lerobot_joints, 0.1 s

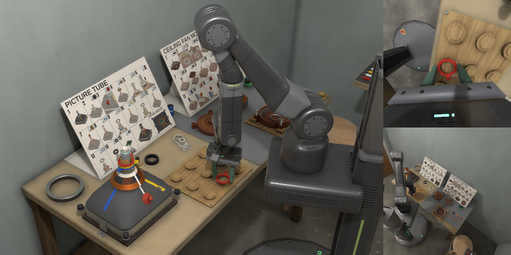R joints -20 51 130 -1 0 -64, 315 21 33, -1 0 -100, 99 -11 -1, 48. Torso joints 493. Base. Camera 152 1361 1198, 16 -80 -58, -98 -20 0
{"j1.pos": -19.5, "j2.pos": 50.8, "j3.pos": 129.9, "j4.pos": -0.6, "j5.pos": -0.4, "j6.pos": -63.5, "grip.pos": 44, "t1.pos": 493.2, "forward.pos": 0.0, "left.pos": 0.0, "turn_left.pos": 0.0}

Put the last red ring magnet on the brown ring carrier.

{"j1.pos": -20.9, "j2.pos": 44.8, "j3.pos": 128.5, "j4.pos": 0.0, "j5.pos": 7.0, "j6.pos": -62.5, "grip.pos": 36, "t1.pos": 493.3, "forward.pos": 0.1, "left.pos": 0.0, "turn_left.pos": 0.0}
